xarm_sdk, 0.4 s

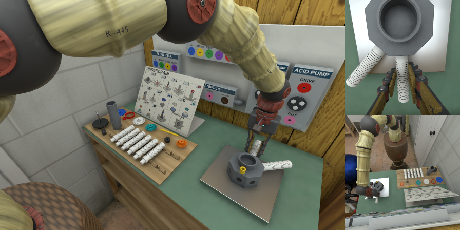R 675 -417 67, 1 -2 -100, 21 98 -1, 26. Base. Camera 112 -348 571, 73 39 -56, 45 -89 -3
arm.set_servo_cartesian([674.6, -417.4, 66.9, -179.3, 0.7, 167.8])
arm.set_gripper_position(168)
base.move(0.0, 0.0, 0.0)

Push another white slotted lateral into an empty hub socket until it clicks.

arm.set_servo_cartesian([672.1, -415.9, 68.4, -179.5, 0.3, 167.8])
arm.set_gripper_position(117)
base.move(-0.2, 0.0, 0.0)
